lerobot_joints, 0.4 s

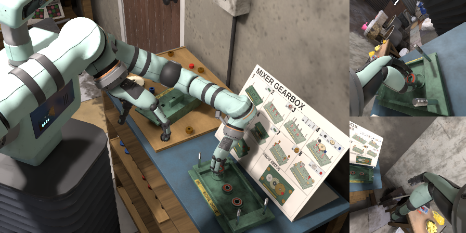R joints 126 70 -77 110 -118 107 -145, 432 -136 1312, 0 0 -100, 100 0 0, 81, tips 13 -10 103, 18 89 104, 3 90 105. L joints 51 38 -34 67 121 -102 -45, 521 185 895, 1 0 -100, 18 98 1, 24, tips 11 -20 104, 20 -56 105, 4 -57 105. Torso joints 295. Base. Camera 712 -659 1848, -28 70 -65, 93 37 0
{"right_j1.pos": 126.2, "right_j2.pos": 69.7, "right_j3.pos": -76.6, "right_j4.pos": 110.1, "right_j5.pos": -118.0, "right_j6.pos": 107.2, "right_j7.pos": -145.2, "right_grip.pos": 100, "right_thumb_x.pos": 12.6, "right_thumb_y.pos": -10.3, "right_thumb_z.pos": 103.3, "right_index_x.pos": 17.8, "right_index_y.pos": 89.0, "right_index_z.pos": 104.3, "right_middle_x.pos": 3.4, "right_middle_y.pos": 89.6, "right_middle_z.pos": 105.3, "left_j1.pos": 50.8, "left_j2.pos": 37.7, "left_j3.pos": -34.4, "left_j4.pos": 67.3, "left_j5.pos": 121.3, "left_j6.pos": -101.7, "left_j7.pos": -45.3, "left_grip.pos": 30, "left_thumb_x.pos": 11.2, "left_thumb_y.pos": -20.4, "left_thumb_z.pos": 104.2, "left_index_x.pos": 20.0, "left_index_y.pos": -56.4, "left_index_z.pos": 105.0, "left_middle_x.pos": 4.3, "left_middle_y.pos": -57.4, "left_middle_z.pos": 105.3, "t1.pos": 295.4, "forward.pos": 0.0, "left.pos": 0.0, "turn_left.pos": 0.0}

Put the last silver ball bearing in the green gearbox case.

{"right_j1.pos": 126.2, "right_j2.pos": 69.7, "right_j3.pos": -76.6, "right_j4.pos": 110.1, "right_j5.pos": -118.0, "right_j6.pos": 107.2, "right_j7.pos": -145.2, "right_grip.pos": 100, "right_thumb_x.pos": 12.6, "right_thumb_y.pos": -10.3, "right_thumb_z.pos": 103.3, "right_index_x.pos": 17.8, "right_index_y.pos": 89.0, "right_index_z.pos": 104.3, "right_middle_x.pos": 3.4, "right_middle_y.pos": 89.6, "right_middle_z.pos": 105.3, "left_j1.pos": 49.4, "left_j2.pos": 36.4, "left_j3.pos": -34.3, "left_j4.pos": 65.3, "left_j5.pos": 119.5, "left_j6.pos": -100.4, "left_j7.pos": -48.1, "left_grip.pos": 11, "left_thumb_x.pos": 12.6, "left_thumb_y.pos": -40.4, "left_thumb_z.pos": 98.3, "left_index_x.pos": 18.6, "left_index_y.pos": -47.1, "left_index_z.pos": 102.2, "left_middle_x.pos": 4.4, "left_middle_y.pos": -46.9, "left_middle_z.pos": 101.4, "t1.pos": 295.3, "forward.pos": 0.0, "left.pos": 0.0, "turn_left.pos": 0.0}
